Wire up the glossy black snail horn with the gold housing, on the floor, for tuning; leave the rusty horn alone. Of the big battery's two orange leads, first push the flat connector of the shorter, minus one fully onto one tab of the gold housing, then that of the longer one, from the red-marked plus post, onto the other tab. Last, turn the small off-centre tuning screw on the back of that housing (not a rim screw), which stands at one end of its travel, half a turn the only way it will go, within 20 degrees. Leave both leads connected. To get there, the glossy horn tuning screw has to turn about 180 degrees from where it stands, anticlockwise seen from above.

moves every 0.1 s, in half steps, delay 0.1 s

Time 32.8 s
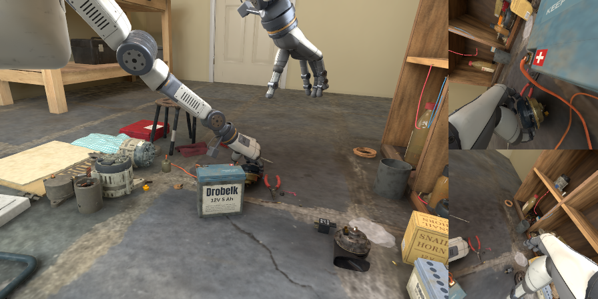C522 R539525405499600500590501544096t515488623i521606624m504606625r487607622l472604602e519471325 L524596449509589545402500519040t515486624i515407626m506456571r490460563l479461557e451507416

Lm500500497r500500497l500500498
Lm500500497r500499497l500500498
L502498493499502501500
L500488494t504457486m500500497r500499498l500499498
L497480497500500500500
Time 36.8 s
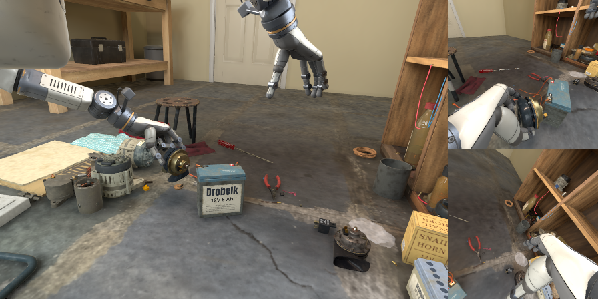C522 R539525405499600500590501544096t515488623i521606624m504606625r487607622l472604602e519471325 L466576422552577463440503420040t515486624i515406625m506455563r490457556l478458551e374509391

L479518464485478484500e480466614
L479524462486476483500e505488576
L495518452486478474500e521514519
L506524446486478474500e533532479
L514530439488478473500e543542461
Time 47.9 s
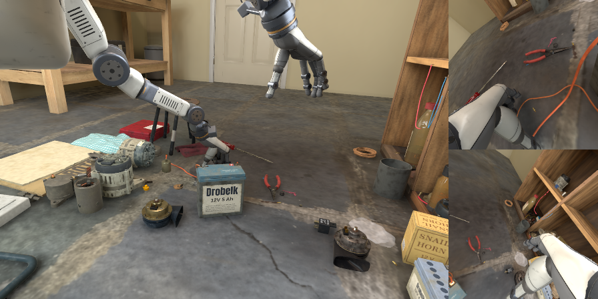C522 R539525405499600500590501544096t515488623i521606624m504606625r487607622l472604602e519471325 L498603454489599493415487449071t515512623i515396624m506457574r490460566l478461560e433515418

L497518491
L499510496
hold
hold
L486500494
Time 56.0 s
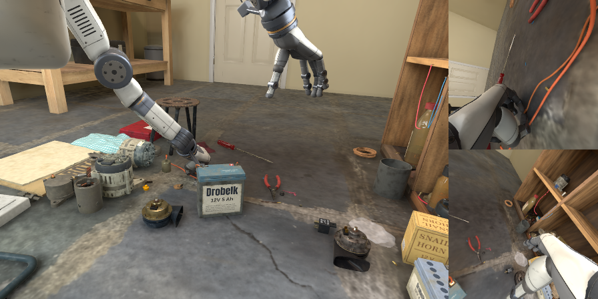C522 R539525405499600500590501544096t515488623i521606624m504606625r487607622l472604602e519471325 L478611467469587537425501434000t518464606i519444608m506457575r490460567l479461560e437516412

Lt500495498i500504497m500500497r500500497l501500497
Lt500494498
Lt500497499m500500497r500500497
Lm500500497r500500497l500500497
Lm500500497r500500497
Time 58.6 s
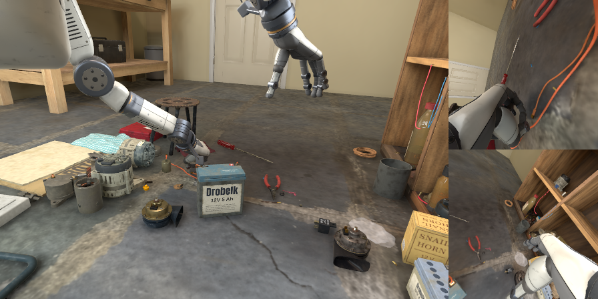C522 R539525405499600500590501544096t515488623i521606624m504606625r487607622l472604602e519471325 L478605466468588536425500434000t518460605i519450606m507456565r490458558l478458552e428520407

Li501506497m500499499r500499499l500500499
Lt500498499i500501499m500499498r500499498l500499498
Lt500499500i499500500m500500499r500499499l500500499
L494498503492506494500t499505504i499494504m500501502r500501501l501501501
L490494504482514487500t497517510i496479511m500502507r500502504l501501503e449504516
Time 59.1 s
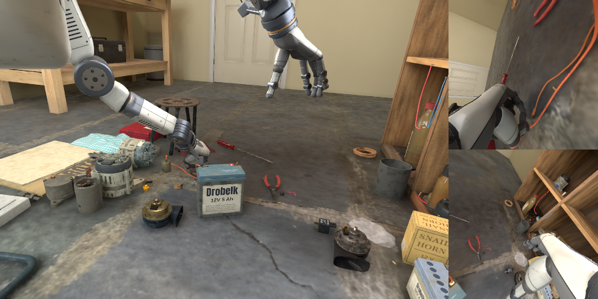C522 R539525405499600500590501544096t515488623i521606624m504606625r487607622l472604602e519471325 L478605466469588536424500435000t517460606i520449607m507455563r490457556l478458551e428520407

L489492505479516484500t497527512i496469511m499500508r500501506l501502507
L491492503478516486500t498527509i496470508m500501509r500501505l500501505
L493492496479512490500t499519504m500500506l500501502
L495492489483506494500r500500502l500500502
L496494482484502498500i500499500r500500502
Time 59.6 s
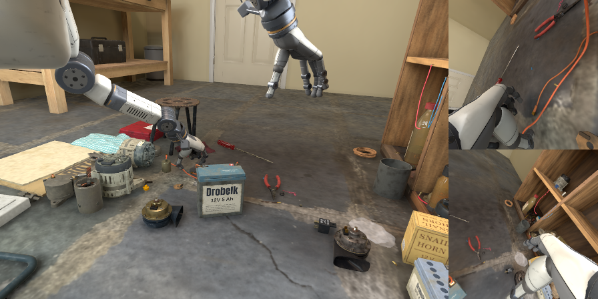C522 R539525405499600500590501544096t515488623i521606624m504606625r487607622l472604602e519471325 L476603466484596522416498445042t514492619i515414620m506457574r490459562l478460557e414519414

L497494480484502501500
L497494480484500501500r500500502l500500501
L496494479484500501500t501500500
L496494479484500501500r500501501l500501501
L499494479486500503500r500501501
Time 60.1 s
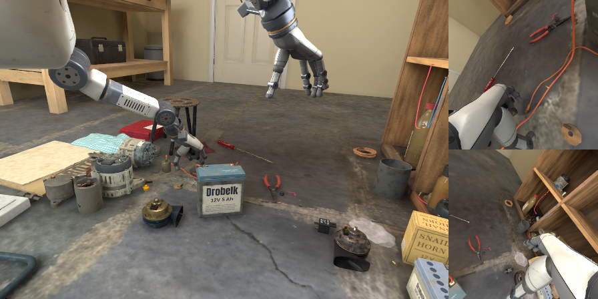C522 R539525405499600500590501544096t515488623i521606624m504606625r487607622l472604602e519471325 L475601459483598508416490447044t515494619i515413620m506456574r490459565l478460559e410518418

L499494479486502503500
L497494480486502503500
L499496487490500501500
L499498496
hold
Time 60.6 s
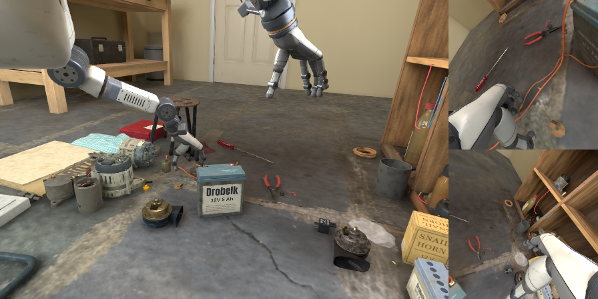C522 R539525405499600500590501544096t515488623i521606624m504606625r487607622l472604602e519471325 L474600454482598497415483449044t515493619i515413620m506456574r490460566l478461559e408517420

hold
L504514493
L507526487
L506528489
L504524493
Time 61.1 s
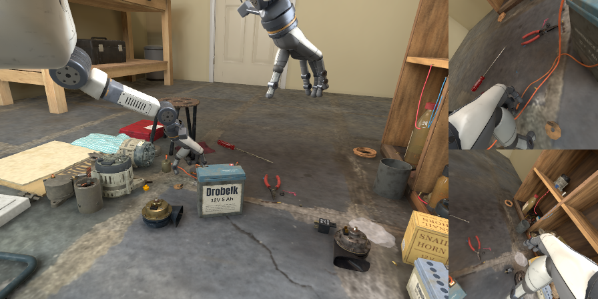C522 R539525405499600500590501544096t515488623i521606624m504606625r487607622l472604602e519471325 L475603453482598497416483449044t515493619i515413620m506456574r490460566l478461559e409517419

L499520496
L493512496
L482506493
L470504490
L463504488
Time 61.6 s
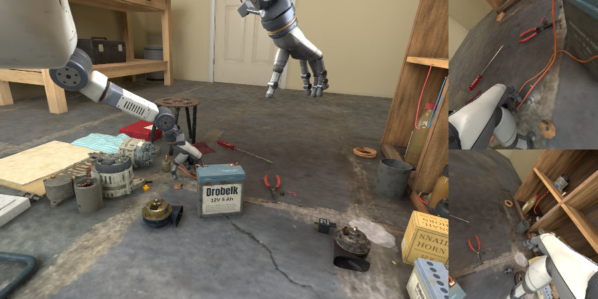C522 R539525405499600500590501544096t515488623i521606624m504606625r487607622l472604602e519471325 L473607451482598497415484449044t515493619i515412620m506456574r490460566l478461559e410518418

L462502487
L468496490i500502501
L476488493
L489476497
L496470499
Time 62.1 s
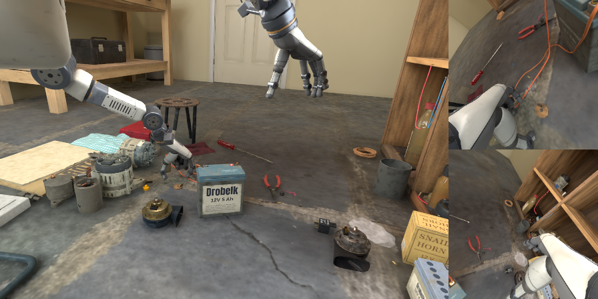C522 R539525405499600500590501544096t515488623i521606624m504606625r487607622l472604602e519471325 L465605449482598497416483449044t515493619i515414621m506456574r490460566l478461559e401517416

L499480501
L500494500
hold
hold
L506500509504500499500t500497497i500504493
L510502516507498499500t501488488i501511487
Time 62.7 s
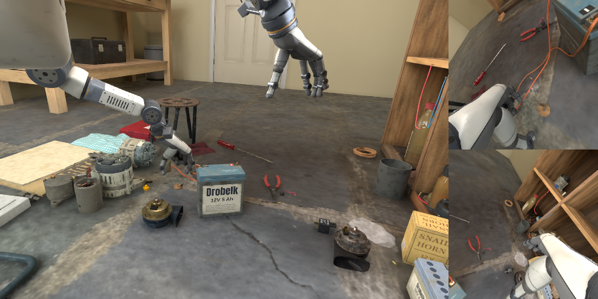C522 R539525405499600500590501544096t515488623i521606624m504606625r487607622l472604602e519471325 L465601449482598497416483449043t515493619i515414621m506456574r490460566l478461559e399517416

L512502519509498497500t501488488i501511488
L512502519509498497500t501490491i501510494
L510502519509496497500t501493497i501508499
L510502519509496497500t501489499i501512500
L511500517509498497500i501506500
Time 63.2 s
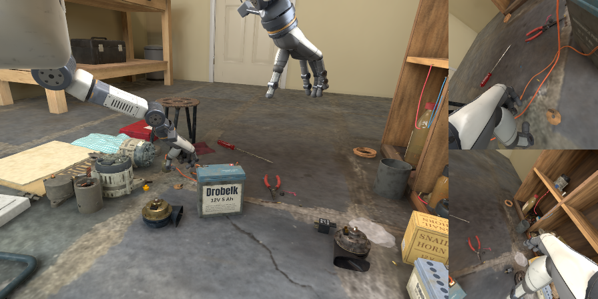C522 R539525405499600500590501544096t515488623i521606624m504606625r487607622l472604602e519471325 L468602454484599505417489446020t516478607i517430608m506456574r490460566l478461559e402518415

L512500519509498497500i501506500
L511502520509496497500t501495500i501504500
L510502519509496497500t500501499i501508497m500500499r500500499l501500499
L511502517509498497500t500502500i500502500m499500500r499500500l501500500
L510502516509498497500t500499500
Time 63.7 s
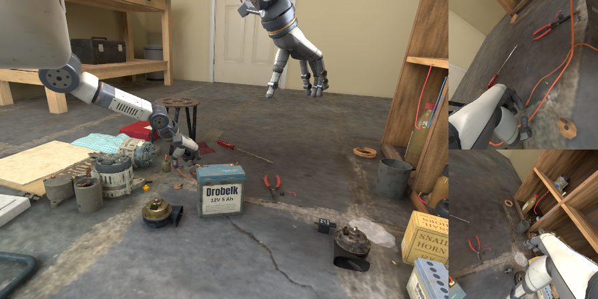C522 R539525405499600500590501544096t515488623i521606624m504606625r487607622l472604602e519471325 L471602460486598512418495443006t517469606i518441607m506456574r490460566l479461559e406519414

L510502516509496497500t501494498i501505498m500500499r500500499
L510504513508496500500t502484493i503514492m500500497r500500497l500500498
L510506507508494503500t500499500i500498500m501500500r500500501l500500501
L511506506508494506500m500500502r500500501l500500501
L511508503510494507500m500500502r500500502
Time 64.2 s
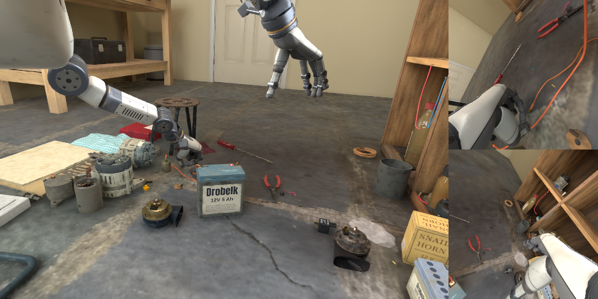C522 R539525405499600500590501544096t515488623i521606624m504606625r487607622l472604602e519471325 L474603463485597519421500439000t518462604i520445605m506456573r490460565l479461559e412520411

L510508502510492507500e528502489
L508508500507492507500e527500496
L508506503508494506500e528498498
L508506503510494507500e531498495
L511506503510494507500
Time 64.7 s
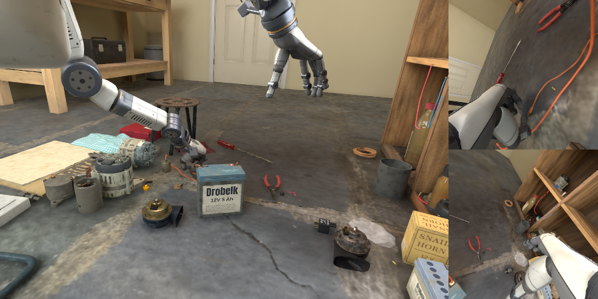C522 R539525405499600500590501544096t515488623i521606624m504606625r487607622l472604602e519471325 L476605464477594526425500434004t517467606i518439608m506456574r490460566l479461560e420521408

L511508503507492507500
L508508503507494507500
L506504500
L501500499501498501500
hold
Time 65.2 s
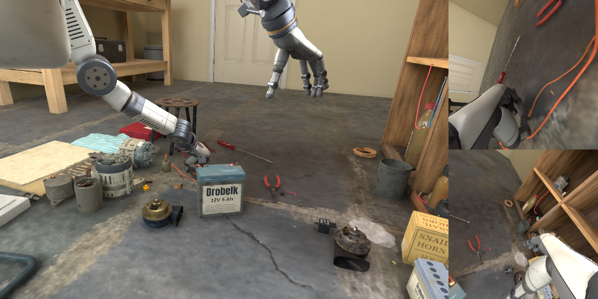C522 R539525405499600500590501544096t515488623i521606624m504606625r487607622l472604602e519471325 L478607465471591530428500431004t517467606i518439608m506456574r490460566l479461560e429520408

hold
L499506501
L499512501
L499514501
L499514501
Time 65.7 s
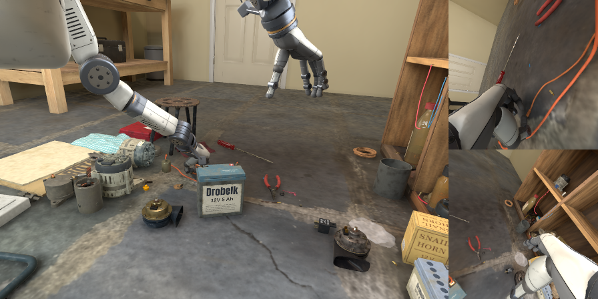C522 R539525405499600500590501544096t515488623i521606624m504606625r487607622l472604602e519471325 L478608465470591530428500430004t517467606i518439608m506456574r490460566l479461560e430519409

L500514503
L500514503
L499508501
hold
Li499499501
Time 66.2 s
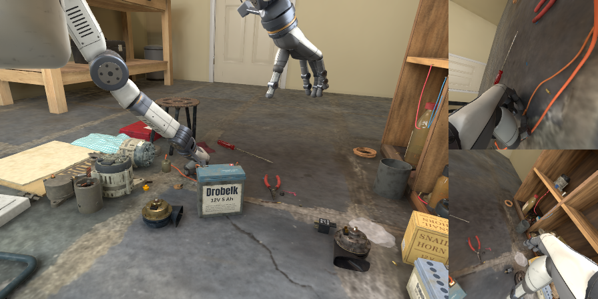C522 R539525405499600500590501544096t515488623i521606624m504606625r487607622l472604602e519471325 L478611465471591530428500430004t517467606i519439607m506456574r490460566l479461560e435517411

hold
L499502499501500499500
L499502499504500496500
L499504499507500493500
hold
Lt501501502i499498502
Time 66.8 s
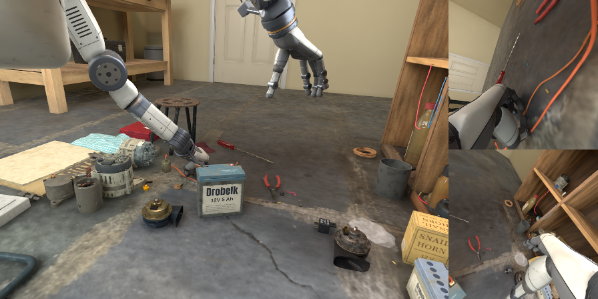C522 R539525405499600500590501544096t515488623i521606624m504606625r487607622l472604602e519471325 L478611465474590534428505431004t517467605i518440607m506456574r490460566l479461560e434517411

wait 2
Lt501496501i500504501
hold
Li501505500
Lt501497500i501505500
Li501505500
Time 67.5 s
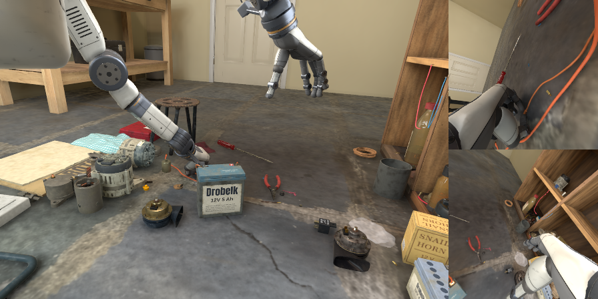C522 R539525405499600500590501544096t515488623i521606624m504606625r487607622l472604602e519471325 L479611466474591534428506431000t517464606i518442608m506456574r490460566l479461560e435517411

Lt500503500i500505500
Lt500502499i500501499
Lt500499498i500502498m500500499r500500499l500500499
Lt501496498i501504498m500500497r500500497l501500497
hold
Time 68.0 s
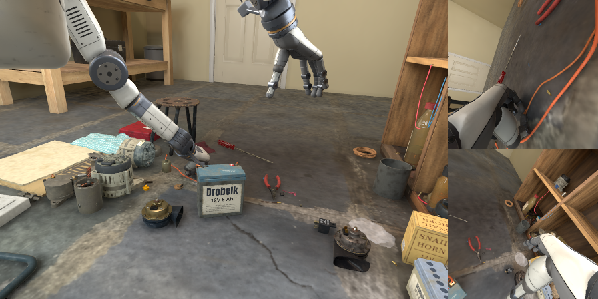C522 R539525405499600500590501544096t515488623i521606624m504606625r487607622l472604602e519471325 L479611466474590534428506431000t517464606i519445607m506456574r490460566l479461560e435517411

Lm500500497r500500497
Lm500500497r500500497l501500497
Lm500500497
Lt500497499m500500497r500500497
Lm500500497r500499497l500499498
L496502496
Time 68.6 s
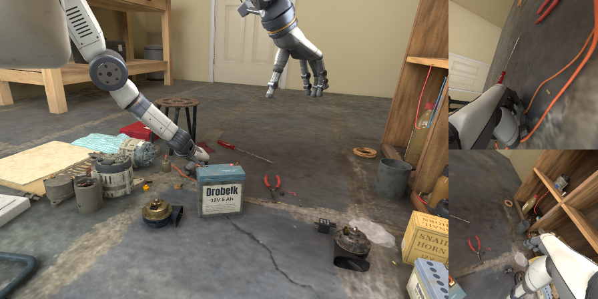C522 R539525405499600500590501544096t515488623i521606624m504606625r487607622l472604602e519471325 L479611466474590534428506431000t518463605i519446607m506456568r490460560l479461555e435517411

L496500496m500500497
L497496497m500499498r500499499l500499499
L499494499
L501490499t501498499i500502499m500500501l500499500
L501486499m500500502r500499501l500500501
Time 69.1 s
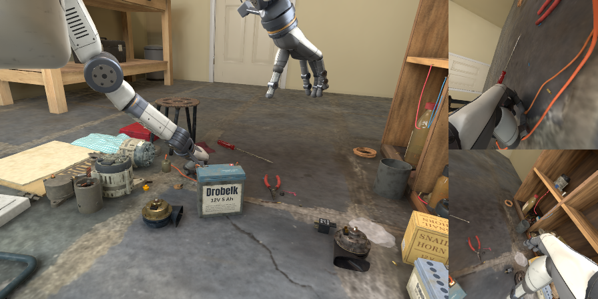C522 R539525405499600500590501544096t515488623i521606624m504606625r487607622l472604602e519471325 L478610465474590533428505430000t517464606i519447607m506455565r490459558l479459553e432518410

L500482500m500501503
L500482500r500500502l500501502
L500486500t500499500i500501500
hold
Lt500499500i500501500
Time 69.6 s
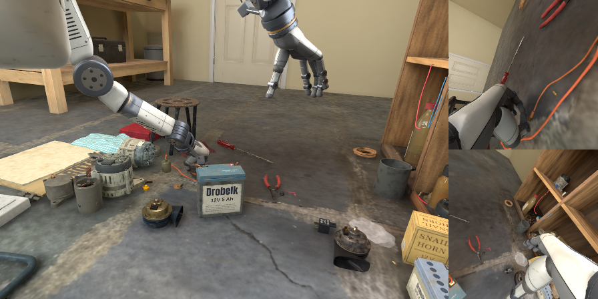C522 R539525405499600500590501544096t515488623i521606624m504606625r487607622l472604602e519471325 L478606465474591533428505431000t518462605i519448607m506457567r490459560l478460555e427520407

Lt500498499i500502499r500500499l501500499
Lm500499499
L501496499499498499500t500497499i500503499m500499498r499499498l500499498
L504488496496488499500t500498500i500501500
L507484493492478500500t500499500m500500499l500499500
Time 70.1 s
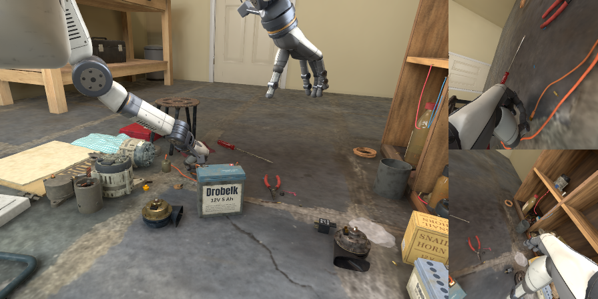C522 R539525405499600500590501544096t515488623i521606624m504606625r487607622l472604602e519471325 L478606465474591532430505429000t518461605i519449607m506456566r490458559l479459553e427520407

L509480492490476498500t500499500m500500501r500500501l501500501
L506484492492480500500m500500502
L503492494r500501501
Lr500501501l500501501
L500500500500500500500i500502499
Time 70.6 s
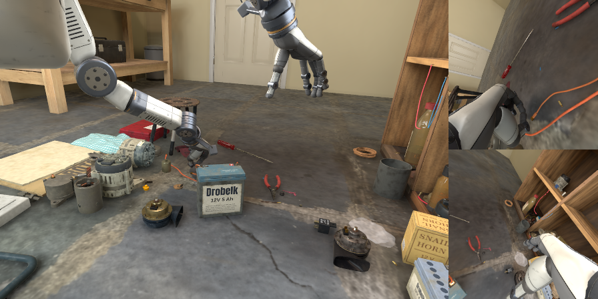C522 R539525405499600500590501544096t515488623i521606624m504606625r487607622l472604602e519471325 L480602463469593522442500419000t518461606i519448607m507456567r490458560l479459554e430520405

hold
L500500500i500501500
Lt500503505i499495507m500500501
Lt500517515i496477517m500500502r500500501
Lt498537519i494457517m500501505r500500502l501500502
Lt499544512i497454508m500501505r500499503
Lt499534503m500500505r500499503l500500502
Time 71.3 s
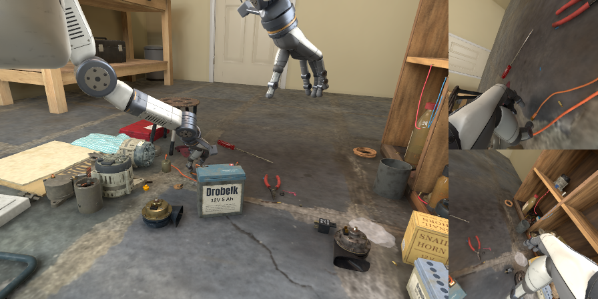C522 R539525405499600500590501544096t515488623i521606624m504606625r487607622l472604602e519471325 L480602463469593522442500419034t517486624i514416627m507457571r490459562l479460556e430520405

Lt499517498i502486497r500500502l500500502
Lt498508499r500500502
Ll500500502
Lt500496501i500505501r500501502l500501502
Lt500484502i499518502
Lt500484501
